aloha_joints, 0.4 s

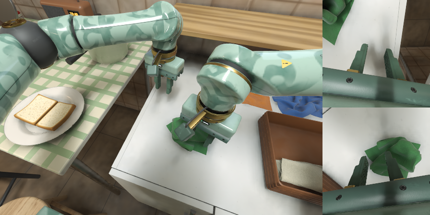R joints 122 16 -102 114 -111 93 -95, 443 -15 95, 0 0 -100, 28 96 0, 34. L joints 107 30 -87 90 124 -112 83, 597 135 90, 0 0 -100, 25 97 0, 34. Torso joints 129. Base. Head 19 52. Camera 243 24 450, 58 20 -79, 32 -95 0
[1.871, 0.517, -1.510, 1.576, 2.163, -1.961, 1.442, 0.31, 2.127, 0.277, -1.772, 1.996, -1.932, 1.621, -1.656, 0.31, 0.129, 0.000, 0.000, 0.000, 0.324, 0.905]

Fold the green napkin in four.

[1.894, 0.448, -1.578, 1.543, 2.146, -1.886, 1.750, 0.31, 2.137, 0.303, -1.788, 2.058, -1.943, 1.601, -1.727, 0.31, 0.129, 0.000, 0.000, 0.000, 0.324, 0.905]
